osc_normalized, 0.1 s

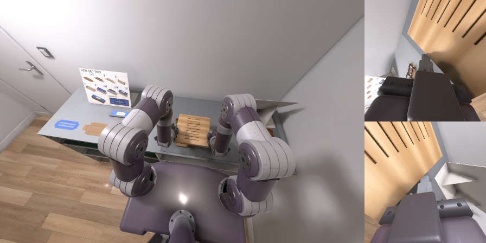R 418 -130 152, 78 5 -63, 61 -31 73, 0. L 423 124 153, 76 -5 -65, -63 -30 -72, 0. Base. Camera 13 9 869, 54 8 -84, 15 -99 0

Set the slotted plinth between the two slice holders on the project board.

[0.000, 0.000, 0.000, 0.000, 0.000, 0.000, 1.00, 0.000, 0.000, 0.000, 0.000, 0.000, 0.000, 0.99, 0.003, -0.020, 0.000]
